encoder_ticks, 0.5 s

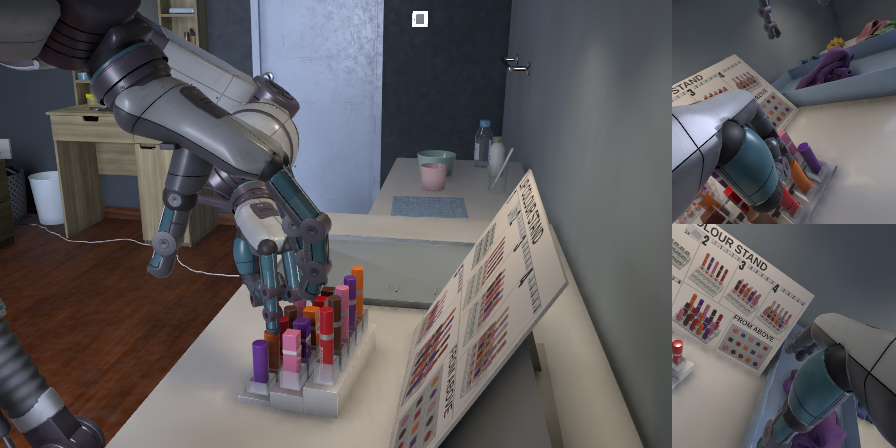R joints 105 75 -85 136 -127 72 -114, 580 -280 253, 0 0 -100, 100 0 0, 119, tips 21 -14 152, 30 130 154, 6 130 155. L joints 72 48 -82 130 15 -44 55, 533 -44 87, 18 -31 -93, -68 65 -34, 0, tips 30 -55 100, 25 -63 155, 9 -55 94. Torso joints 476. Base. Camera 793 -796 462, -22 93 -30, 97 23 0
3248,2907,1075,3592,602,2867,748,119,21,-14,152,30,130,154,6,130,155,2870,2594,1114,3526,2220,1552,2676,0,30,-55,100,25,-63,155,9,-55,94,476,0,0,2048

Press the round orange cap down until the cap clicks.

3249,2907,1076,3593,603,2868,748,119,21,-14,152,30,130,154,6,130,155,2886,2598,1118,3540,2247,1533,2670,0,30,-54,100,26,-58,153,9,-55,93,476,0,0,2048
